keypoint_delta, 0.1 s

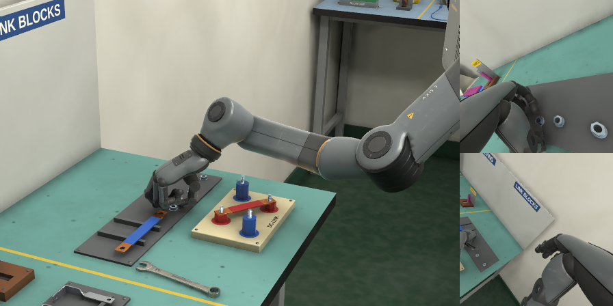R 102 266 1653, 0 100 0, -100 0 9, 96, tips 17 -13 122, 29 106 124, 6 107 125, -18 107 121. L -101 710 1382, -2 100 0, 96 2 29, 10, tips 17 -28 108, 26 -65 109, 6 -44 75, -13 -40 67. Camera 719, 1 39 92, 100 -2 0

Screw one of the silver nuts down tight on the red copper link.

R500500500 L501505501494500498503500501t500500500i500500500m500500500r500499500
